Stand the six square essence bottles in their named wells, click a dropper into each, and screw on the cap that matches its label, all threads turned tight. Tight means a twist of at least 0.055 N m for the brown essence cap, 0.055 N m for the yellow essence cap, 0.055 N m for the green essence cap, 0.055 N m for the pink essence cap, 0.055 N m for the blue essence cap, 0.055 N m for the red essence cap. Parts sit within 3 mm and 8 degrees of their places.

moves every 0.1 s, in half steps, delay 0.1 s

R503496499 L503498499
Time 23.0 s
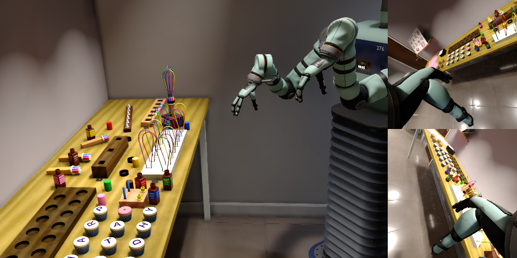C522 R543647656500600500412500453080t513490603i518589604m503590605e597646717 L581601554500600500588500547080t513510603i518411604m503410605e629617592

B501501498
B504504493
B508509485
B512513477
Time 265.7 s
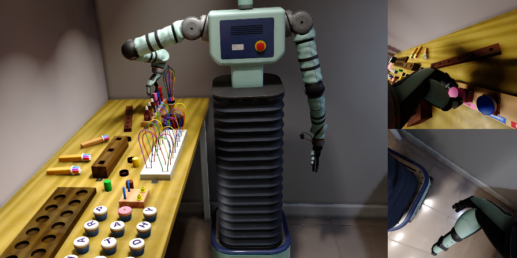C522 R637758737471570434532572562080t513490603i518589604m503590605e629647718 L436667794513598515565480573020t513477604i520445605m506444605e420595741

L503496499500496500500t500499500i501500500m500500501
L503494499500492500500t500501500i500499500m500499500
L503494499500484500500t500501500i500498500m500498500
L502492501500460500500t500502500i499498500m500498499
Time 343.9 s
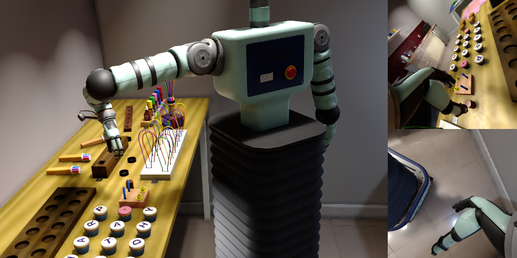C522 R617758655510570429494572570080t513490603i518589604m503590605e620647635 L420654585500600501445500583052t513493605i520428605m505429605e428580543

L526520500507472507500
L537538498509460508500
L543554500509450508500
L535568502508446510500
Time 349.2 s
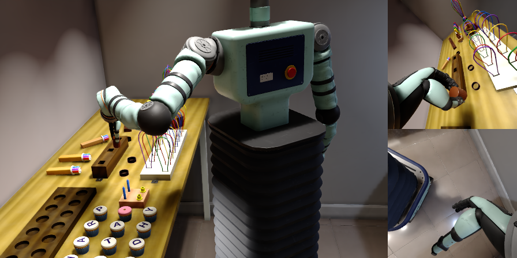C522 R617758655508570429495571570080t513490603i518589604m503590605e619647637 L421644596500600501532501405019t513477604i520445606m505445605e466596515

B543487465
B550484459
B556482454
B560481451
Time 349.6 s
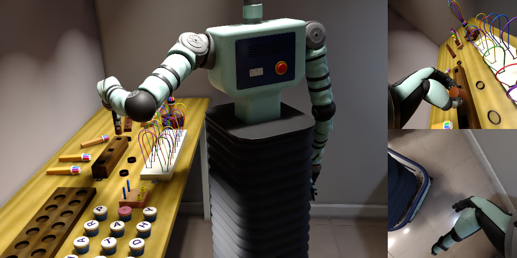C522 R620758670500570428504572570080t513490603i518589604m503590605e620647653 L417645636500600500520500402019t512477604i520445605m505445605e450596553

B561480449
B562479448
B561480449
B558481452
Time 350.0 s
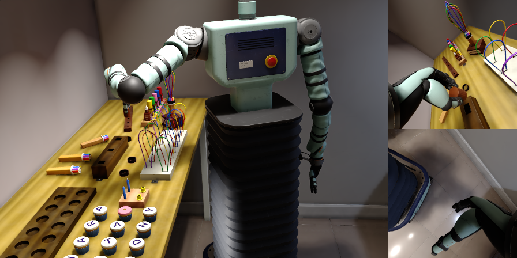C522 R626758687489570429515572568080t513490603i518589604m503590605e623647669 L420645685500600500504500400019t512477604i520445605m505445605e440596598

B553483456
B547485461
B539487467
B530491475
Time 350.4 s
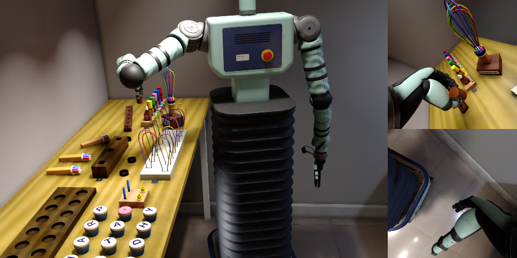C522 R632758699480570431523572566080t513490603i518589604m503590605e626647680 L428645722500600500492500400019t512477604i520445605m505445605e437596627

L501496491 B521494483
B511497492
hold
hold
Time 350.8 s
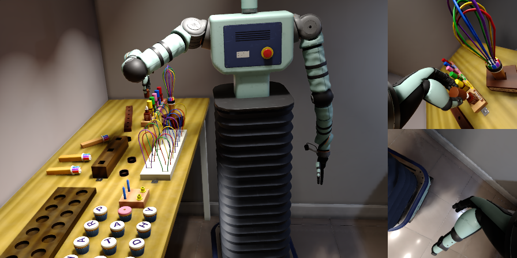C522 R635758704476570432527572564080t513490603i518589604m503590605e628647685 L433645739500600500487500401019t512477604i520445605m505445605e437596643

hold
hold
hold
L501500513497506501500
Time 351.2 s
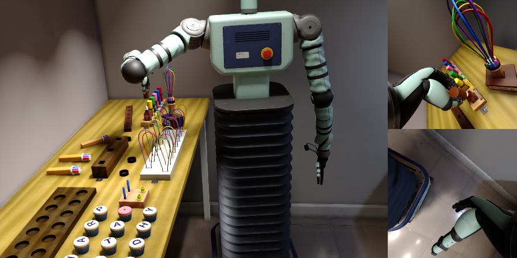C522 R635758703476570433527571565080t513490603i518589604m503590605e628647685 L432645737500600501487501401019t512477604i520445605m505445605e437596643

L496508538488532504500
L490522563479560506500
L490548558476566511500e436490618
L494566539478558512500e465514597
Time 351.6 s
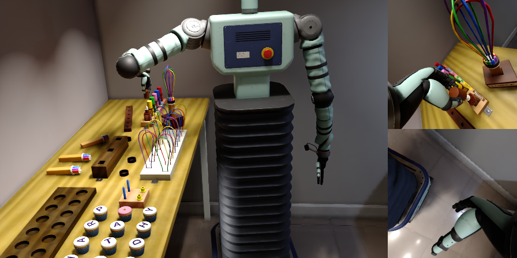C522 R635758703476570433527571565080t513490603i518589604m503590605e628647685 L431647744497600492464492407019t512477604i520445605m505445605e427593656

L500544519487534508500t502489497e485512552
hold
L504496498
L502496497500500500500
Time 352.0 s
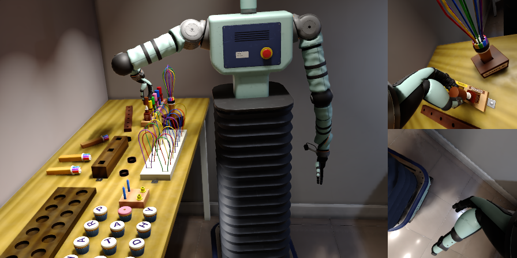C522 R635758704476570432527572565080t513490603i518589604m503590605e628647685 L430657750488598484441480422019t513477604i520445605m505445605e422594669

hold
hold
hold
hold
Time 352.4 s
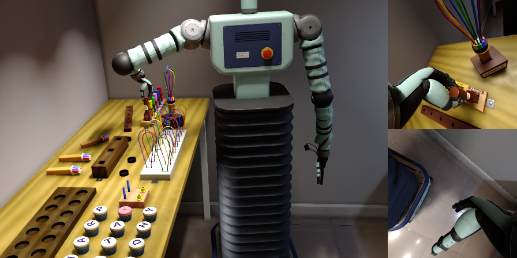C522 R635758703476570432527571565080t513490603i518589604m503590605e628647685 L430657749488598484440480422019t513477604i520445605m505445605e422594669

L501504498504500493500
L499514494509500487500
L499520494507500490500
L501522498
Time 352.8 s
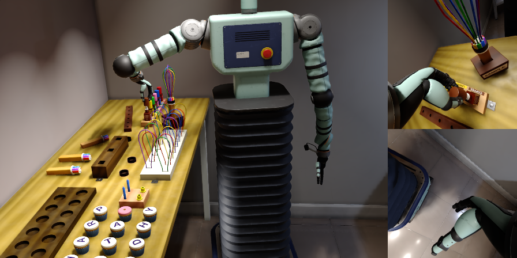C522 R635758704476570432527572565080t513490603i518589604m503590605e628647685 L430660749494599488439486422019t513477604i520445605m505445605e424599667

L502518501
L502514501
L502512501
L502508501502502501500
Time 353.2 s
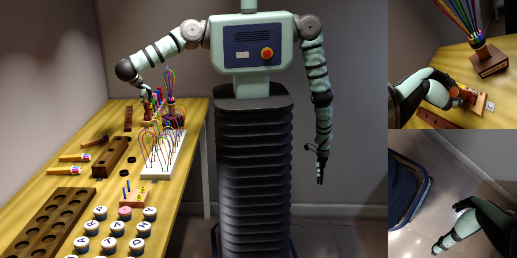C522 R635758704476570432527572565080t513490603i518589604m503590605e628647685 L430664749494599488439487422019t513477604i520445605m505445605e425601668

L502506501502512504500
L503504499501526506500
L503502499499558504500
L503502499499590504500
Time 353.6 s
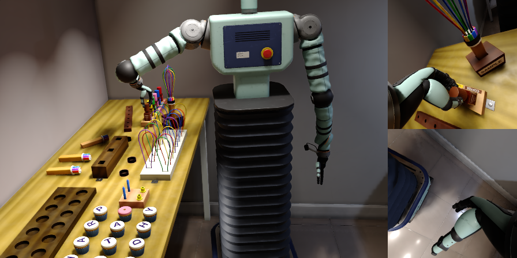C522 R635758703476570432527571565080t513490603i518589604m503590605e628647685 L430666749491599490432486428019t513477604i520446605m505446605e425602669

L502502501499604504500
L502502501497604505500e488500566
L501500498498604506500
L501500498501606506500
